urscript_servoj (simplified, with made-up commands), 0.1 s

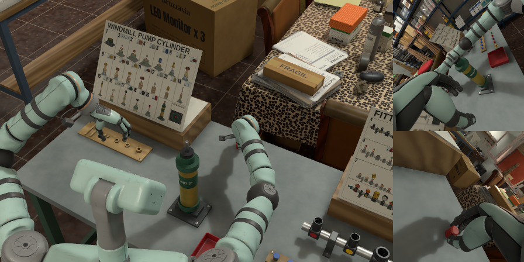R joints 81 41 -47 45 75 -68 38, 764 -275 22, 0 0 -100, 100 0 0, 11, tips 12 28 104, 21 53 106, 5 50 105. L joints 101 59 -37 98 148 -108 26, 468 90 321, 1 0 -100, -17 99 0, 46, tips 13 -10 105, 20 -69 105, 5 -69 105. Torso joints 160. Base. Camera -414 -245 1214, 72 8 -69, 10 -100 -1
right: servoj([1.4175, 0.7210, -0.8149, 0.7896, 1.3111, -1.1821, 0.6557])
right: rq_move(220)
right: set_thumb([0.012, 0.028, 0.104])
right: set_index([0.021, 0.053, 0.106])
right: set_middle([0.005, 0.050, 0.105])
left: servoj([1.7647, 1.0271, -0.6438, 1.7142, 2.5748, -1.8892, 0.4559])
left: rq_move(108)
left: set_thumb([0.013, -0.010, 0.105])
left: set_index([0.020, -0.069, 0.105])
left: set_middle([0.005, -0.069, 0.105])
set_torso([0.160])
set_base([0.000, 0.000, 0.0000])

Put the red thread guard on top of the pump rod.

right: servoj([1.4330, 0.7459, -0.8038, 0.8370, 1.3295, -1.2408, 0.6923])
right: rq_move(255)
right: set_thumb([0.013, 0.032, 0.103])
right: set_index([0.020, 0.048, 0.105])
right: set_middle([0.005, 0.050, 0.104])
set_base([0.000, 0.000, 0.0002])
